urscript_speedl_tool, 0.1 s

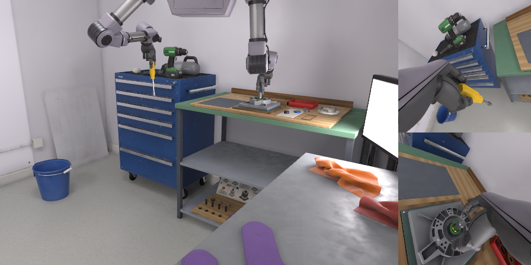R 364 291 1823, 1 100 0, -3 0 100, 76, tips 15 3 125, 25 94 126, 5 95 125, -11 40 66, -27 38 59. L -273 156 1867, 0 100 0, -4 0 -100, 20, tips 15 -28 124, 22 -63 125, 5 -62 125, -12 -43 56, -28 -40 50. Base. Camera 1243, 0 29 96, 100 -1 0

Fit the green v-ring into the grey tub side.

speedl(in_tool([0.007, 0.004, 0.003, 0.00, 0.01, -1.30]), a=5) # right
rq_move(98) # right
set_thumb([0.000, 0.035, -0.001]) # right
set_index([-0.003, -0.033, -0.001]) # right
set_middle([0.000, -0.033, 0.000]) # right
set_ring([0.000, 0.000, 0.000]) # right
set_little([0.000, 0.000, 0.000]) # right
speedl(in_tool([0.000, 0.000, 0.000, 0.00, 0.00, 0.00]), a=5) # left
rq_move(240) # left
set_thumb([0.000, 0.000, 0.000]) # left
set_index([0.000, 0.000, 0.000]) # left
set_middle([0.000, 0.000, 0.000]) # left
set_ring([0.000, 0.000, 0.000]) # left
set_little([0.000, 0.000, 0.000]) # left
set_base([0.000, 0.000, 0.00])
